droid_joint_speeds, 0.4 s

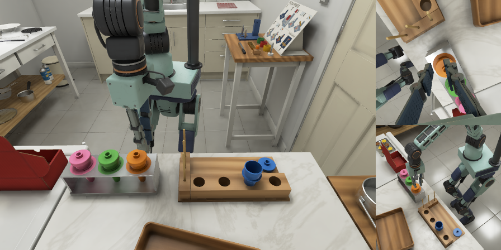R joints -27 23 -12 93 5 63 -77, 511 150 180, 1 0 -100, 100 1 1, 26. Torso joints 351. Camera 853 358 533, -75 -21 -63, -25 97 -2

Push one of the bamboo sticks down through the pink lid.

[-0.50, -0.03, -0.18, -0.05, 0.08, 0.09, 1.27, 0.81, 0.001]
